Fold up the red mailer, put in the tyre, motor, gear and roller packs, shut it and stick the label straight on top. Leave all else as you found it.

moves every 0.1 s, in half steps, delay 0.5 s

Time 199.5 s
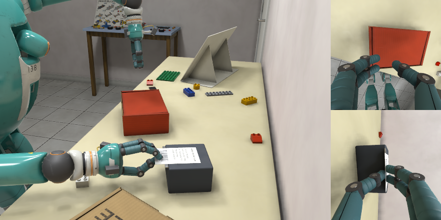C524 R494608412594509532508400503000t500493645i512506646m488505647e365594384 L476579530511597479515478404023t500521645i512481646m488480647e421509598

hold
R500498500
R500490500
R500480500
R500476500 L500500500
R498470498
R496452498
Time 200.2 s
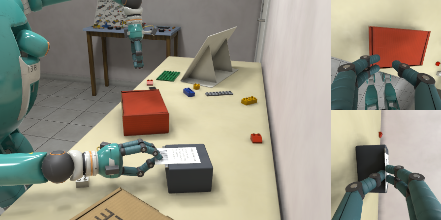C524 R494608412594509532508400503000t500493645i512506646m488505647e365593384 L476579530510597479515478404023t500521645i512481646m488480647e421509598

R492434497
R483432494
R475436494
R464442499e488424459
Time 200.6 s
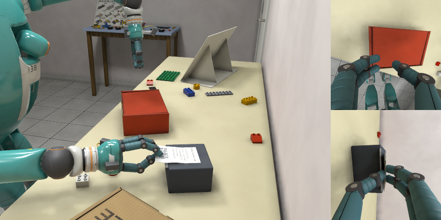C524 R493603412594509532508400503000t500493645i512506646m488504647e366587377 L476579530511597479515478404023t500521645i512481646m488480647e421509598

R459452512500498500500e489430467
R468470539500498502500
R480484562500498504500
R489494569501498506500
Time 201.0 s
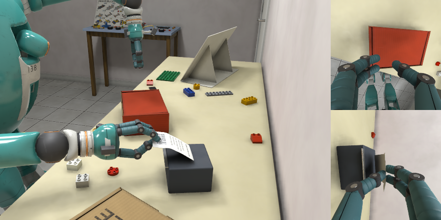C524 R490589411594509532509400503000t500493645i512506646m488504647e368567362 L476579530510597479515478404023t500521645i512481646m488480647e421509598

R491500571501498506500
R491502571499498506500
R489502573499498506500e549506511
R491500571499498506500e548514515
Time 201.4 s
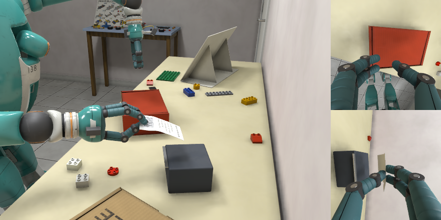C524 R483582418594511533511401503000t500493645i512506646m488504647e371554357 L475579530511597479515478404023t500521645i512481646m488480647e421509598

R491500573501496506500e546524520
R491502571501496506500e546530524
R491500571498498504500e547534528
R491498571499498506500
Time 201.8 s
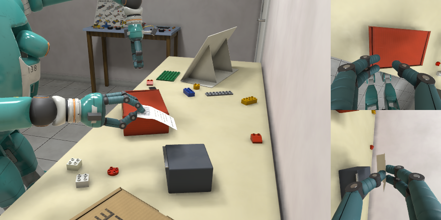C524 R481583432593515534515401504000t500493645i512506646m488504647e381554358 L476579530511597479515478404023t500521645i512481646m488480647e421509598

R491498573499498506500
R491502571501498506500
R491502571501498506500
R491500571499498506500e545536552
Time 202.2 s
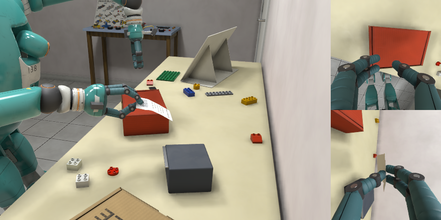C524 R479583449592519535519402504000t500493645i512506646m488504647e391560363 L476579530510597479515478404023t500521645i512481646m488480647e421509598

R491500571499498506500e545532554
R491500571501498506500e544534560
R491502571501498506500
R491500571499498506500
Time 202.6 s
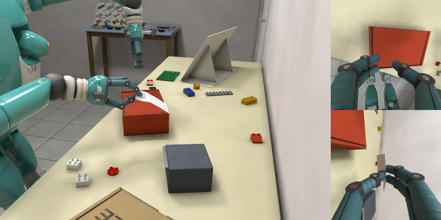C524 R477583463590523536523403505000t500493645i512506646m488504647e401570373 L476579530510597479515478404023t500521645i512481646m488480647e421509598

R491500573499498506500
R491500571501498506500e533522569
R491500571501498506500e533518571
R491500571498498504500e529516572
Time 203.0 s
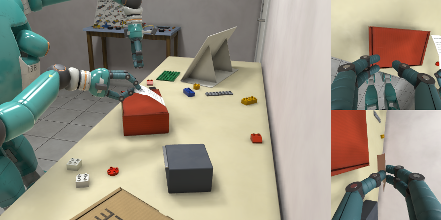C524 R475583478589527537527404506000t500493645i512506646m488504647e410578386 L475579530510597479515478404023t500521645i512481646m488480647e421509598

R490502565498498504500
R496498541500498504500
hold
hold
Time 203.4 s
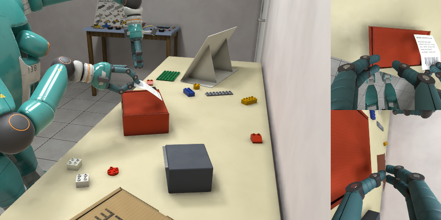C524 R473583494587531538531405506000t500493645i512506646m488504647e417583401 L476578530511597479515478404023t500521645i512481646m488480647e421509598

hold
hold
R498502500
R498514498498500498500
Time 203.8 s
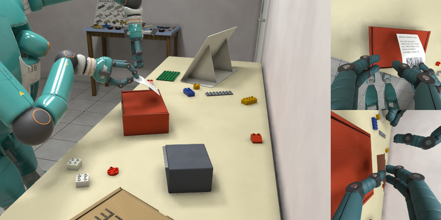C524 R472583505586534539533406507000t500493645i512506646m488504647e420585411 L476579530511597479515478404023t500521645i512481646m488480647e421509598

R498526498496502498500 L504502496502500500500
R498532496 L518516476508500501500
R498530498496502500500 L534532457514500503500
R500528496 L543540446518500504500
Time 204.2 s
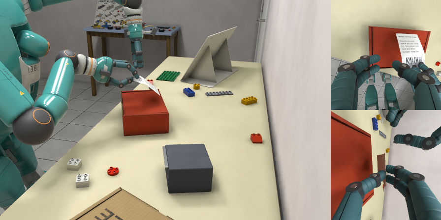C524 R472584505586534539533406507000t500493645i512506646m488504647e420585410 L476579530511597479515478404023t500521645i512481646m488480647e421509598

R500522498 L543540444520500504500
R498518498e495502494 L539542446518500502500
R494518501e496502496 L535550450518500500500
R494520499 L524558457514500501500
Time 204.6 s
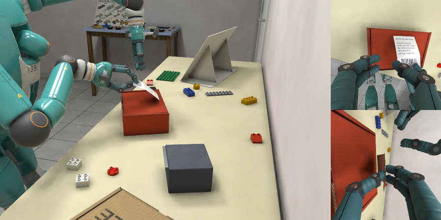C524 R471590504586534537533406510000t500493645i512506646m488504647e418588410 L479582526509598484515483403023t500521645i512481646m488480647e426510590

R494522499 L513562465512500501500
R494520499 L504552482
R492518501 L501534494
L500522502
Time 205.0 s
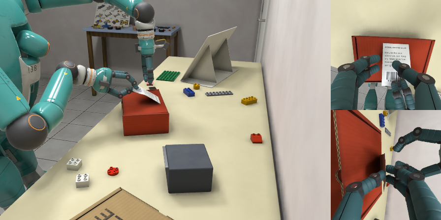C524 R471594504586534537533406510000t500493645i512506646m488504647e416589410 L488592514507600498516497401023t500521645i512481646m488480647e435516569

L500516500
L500508498
hold
R500502500 L500506500
